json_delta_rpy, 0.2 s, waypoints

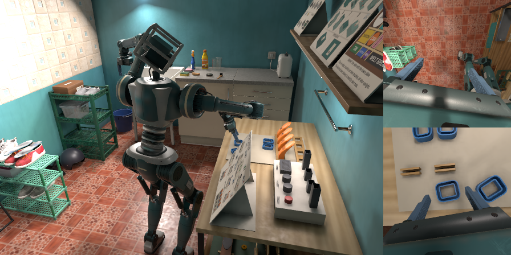R 411 -324 61, 16 -39 -90, -92 -39 1, 84. L 314 474 412, 0 0 -100, 0 -100 0, 110. Base. Camera -1076 -849 870, 78 46 -43, 49 -87 -3

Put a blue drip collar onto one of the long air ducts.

{"right": {"position": {"x": 0.1, "y": 0.2, "z": -16.1}, "rotation": {"roll": -0.1, "pitch": -0.3, "yaw": 0.3}}, "left": {"position": {"x": 0.0, "y": 0.0, "z": 0.1}}, "base": {"forward": 0.2, "left": 0.1, "turn_left": 0.0}}
